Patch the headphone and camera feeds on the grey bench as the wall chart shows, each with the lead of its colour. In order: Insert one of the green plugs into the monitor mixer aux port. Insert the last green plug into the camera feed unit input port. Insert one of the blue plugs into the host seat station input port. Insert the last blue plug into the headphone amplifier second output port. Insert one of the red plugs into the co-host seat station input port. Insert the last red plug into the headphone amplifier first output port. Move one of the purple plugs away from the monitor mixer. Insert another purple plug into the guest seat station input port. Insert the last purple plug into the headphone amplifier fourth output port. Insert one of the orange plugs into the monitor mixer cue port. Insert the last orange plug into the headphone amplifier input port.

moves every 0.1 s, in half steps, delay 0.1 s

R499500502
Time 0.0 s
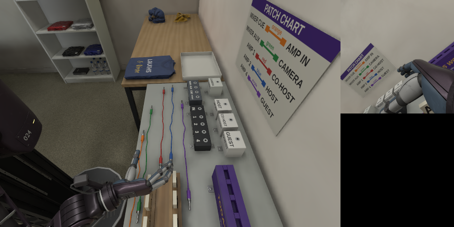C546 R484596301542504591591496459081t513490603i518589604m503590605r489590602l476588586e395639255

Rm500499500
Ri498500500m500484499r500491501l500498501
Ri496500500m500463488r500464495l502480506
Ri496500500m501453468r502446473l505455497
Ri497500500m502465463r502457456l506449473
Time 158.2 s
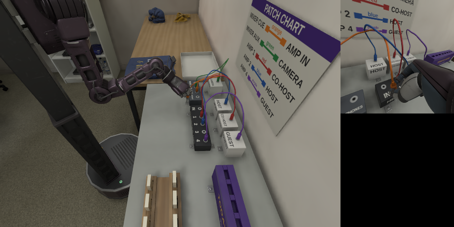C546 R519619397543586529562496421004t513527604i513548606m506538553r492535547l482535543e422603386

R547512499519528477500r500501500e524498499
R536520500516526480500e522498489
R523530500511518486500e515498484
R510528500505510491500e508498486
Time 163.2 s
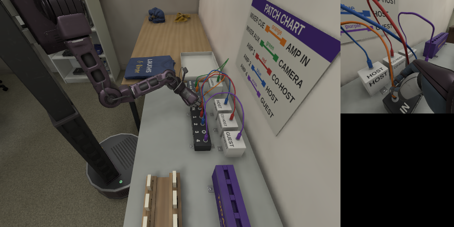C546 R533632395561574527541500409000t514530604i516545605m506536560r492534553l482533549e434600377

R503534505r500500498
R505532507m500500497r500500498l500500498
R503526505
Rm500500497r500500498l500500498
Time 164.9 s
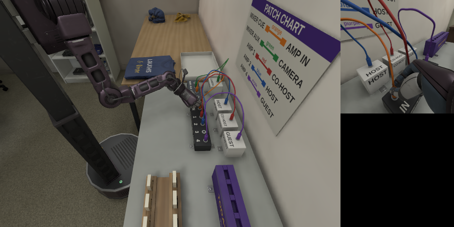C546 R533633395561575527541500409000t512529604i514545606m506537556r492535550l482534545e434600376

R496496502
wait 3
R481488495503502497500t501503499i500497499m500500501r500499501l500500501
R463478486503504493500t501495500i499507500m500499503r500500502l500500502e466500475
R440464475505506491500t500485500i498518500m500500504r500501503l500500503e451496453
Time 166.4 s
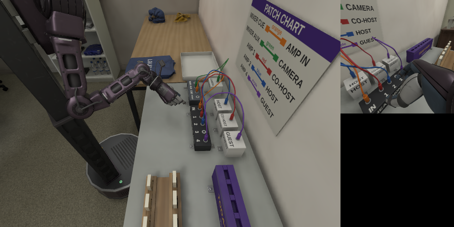C546 R507614381563573528540501408028t512511605i513567605m505537562r492535554l482534549e413595357

hold
hold
hold
hold
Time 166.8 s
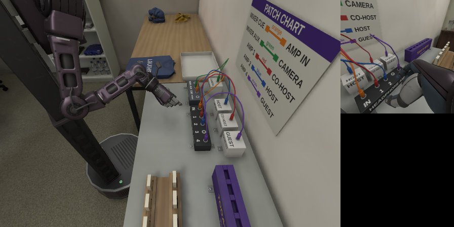C546 R504615381561575528541501409028t512511605i513567605m505537563r492534555l482533550e410594355

R499500502
hold
R500502503
R500502503
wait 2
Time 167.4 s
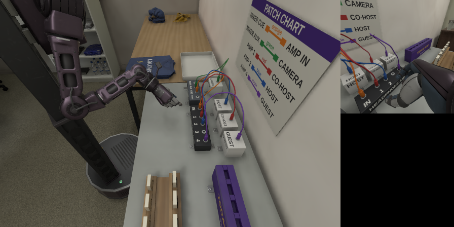C546 R504616381561575528541501409028t512511605i513567605m505537563r492534555l482533550e410594356

hold
hold
hold
hold
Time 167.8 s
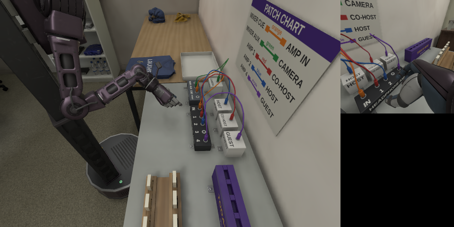C546 R504616381561575528541501409028t512511605i513567605m505537563r492534555l482533550e410594356

hold
hold
hold
hold
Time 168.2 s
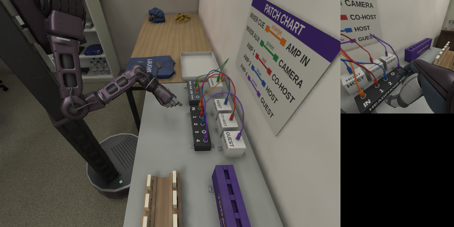C546 R504616381561575528541501409028t512511605i513567605m505537563r492534555l482533550e410594356

done
